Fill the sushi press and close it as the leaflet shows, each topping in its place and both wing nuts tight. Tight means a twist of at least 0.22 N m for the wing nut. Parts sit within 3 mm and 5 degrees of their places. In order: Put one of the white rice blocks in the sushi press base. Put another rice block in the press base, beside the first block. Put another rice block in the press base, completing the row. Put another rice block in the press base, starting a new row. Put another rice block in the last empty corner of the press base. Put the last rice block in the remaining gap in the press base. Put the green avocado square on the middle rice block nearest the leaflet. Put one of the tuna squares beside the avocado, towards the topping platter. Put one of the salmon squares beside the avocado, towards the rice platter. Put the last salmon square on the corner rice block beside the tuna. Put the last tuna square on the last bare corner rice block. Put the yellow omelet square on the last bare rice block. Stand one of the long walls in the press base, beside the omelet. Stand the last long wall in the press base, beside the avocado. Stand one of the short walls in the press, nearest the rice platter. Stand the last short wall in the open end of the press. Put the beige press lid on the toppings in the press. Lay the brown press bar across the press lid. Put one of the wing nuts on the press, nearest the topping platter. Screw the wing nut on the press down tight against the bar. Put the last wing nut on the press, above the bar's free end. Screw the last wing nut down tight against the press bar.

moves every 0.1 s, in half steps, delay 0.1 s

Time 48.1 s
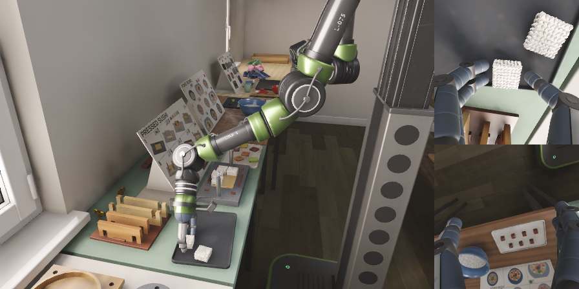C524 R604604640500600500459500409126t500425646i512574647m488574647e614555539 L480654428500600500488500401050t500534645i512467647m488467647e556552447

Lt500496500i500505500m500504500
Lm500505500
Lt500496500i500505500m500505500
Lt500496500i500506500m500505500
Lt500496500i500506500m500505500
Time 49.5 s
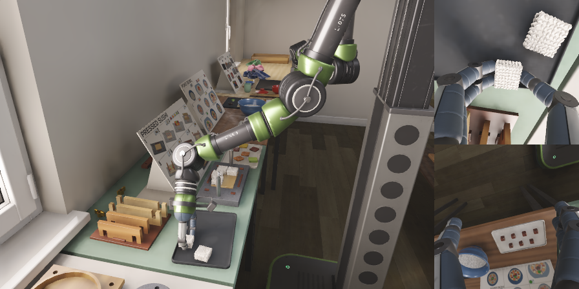C524 R604604640500600500459500409126t500425646i512574647m488574647e614555539 L480652428500600500488500401030t500525645i512478647m488477646e557552447

L511432521500502500500
L525416551500504500500t500493498m500506499
L543410587
L556416619500504500500
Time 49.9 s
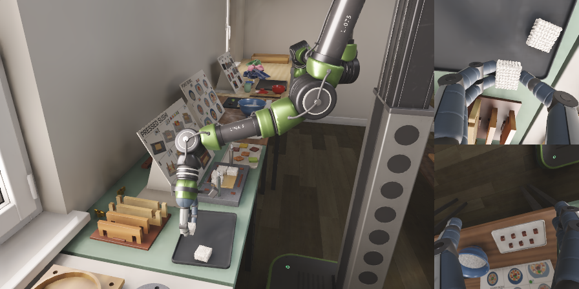C524 R604604639500600500459500409126t500425646i512574647m488574647e614555539 L483641435500600499487499401028t500525644i512479646m488479646e566554449

L565424638500506500500
L571432649
L573436653503506499500
L575438654503506499500
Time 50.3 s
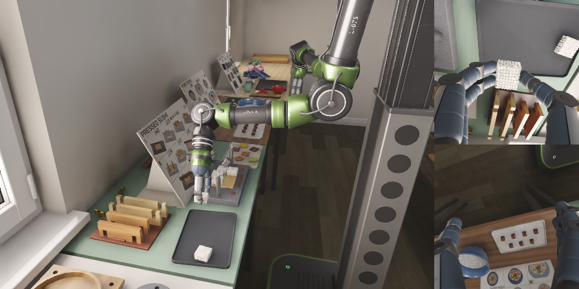C524 R604605640500600500459500409126t500425646i512574647m488574647e614555539 L493629457499600499484499401028t500524644i512480646m488479646e577556450

L575438654503506499500
L575438654501506498500
L573446653501506498500
L570480646501506498500
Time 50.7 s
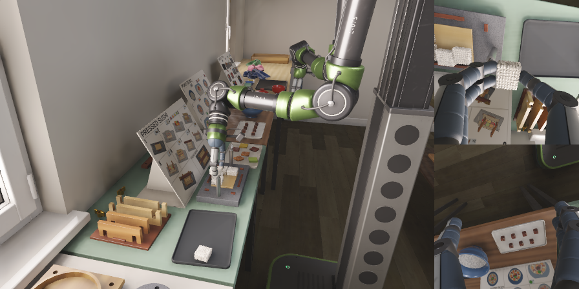C524 R604605640500600500459500409126t500425646i512574647m488574647e614555539 L504619482499600499481499402028t500524644i512480646m488479646e579556451

L562524632502506497500
L546576594502506497500
L528610554
L514612523
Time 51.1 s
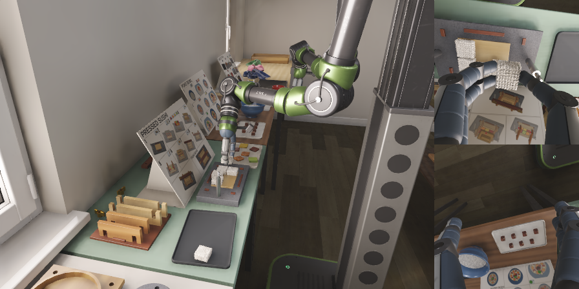C524 R604605640500600500459500409126t500425646i512574647m488574647e614555539 L512628499500600499477499403028t500524644i512480646m488479646e575555456

L507594507
L504562500502502501500
L503536499
hold
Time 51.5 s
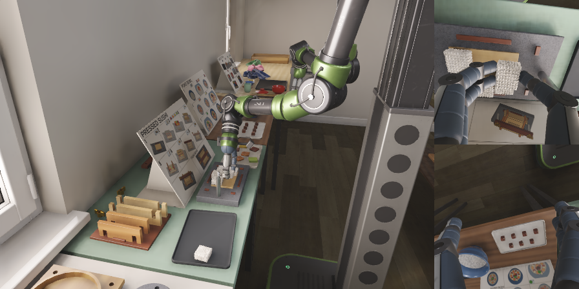C524 R604605640500600500459500409126t500425646i512574647m488574647e614555539 L513640500500600499477499403028t500524644i512480646m488479646e573555459

hold
hold
hold
L502500497
L502504497503498499500
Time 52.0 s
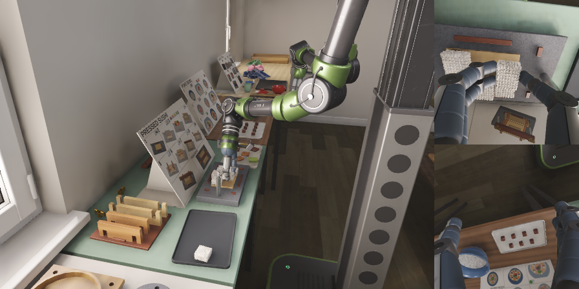C524 R604605640500600500459500409126t500425646i512574647m488574647e614555539 L513641500500600499477499403028t500524644i512480646m488479646e573555459

L502518497
L502530497
L501534498500500500500
L501530498
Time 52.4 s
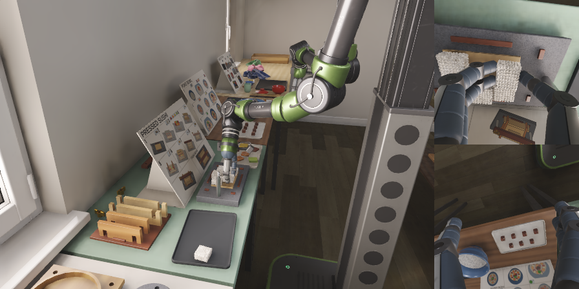C524 R604605640500600500459500409126t500425646i512574647m488574647e614555539 L513645500500600500477500403028t500524644i512480646m488479646e572555460

hold
hold
hold
hold
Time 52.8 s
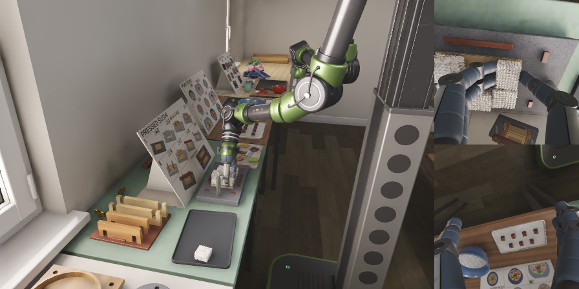C524 R604605640500600500459500409126t500425646i512574647m488574647e614555539 L513647500500600500477500403028t500524644i512480646m488479646e571554461

Lt500495500i500505499m500504499
L501500498t500498500i500502500m500501500
Lt500501500i500499500m500499500
Lt500502499i500498500m500498500
Lt500503500i500496500m500496500
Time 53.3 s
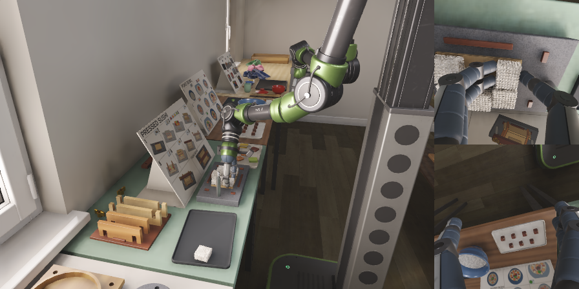C524 R604605640500600500459500409126t500425646i512574647m488574647e614555539 L513647500500600500477500403031t500526645i512478647m488478646e571554461

Lt500504500i500496500m500496500
Lt500509501i500490500m500491500
Lm500492500
Lt500504501
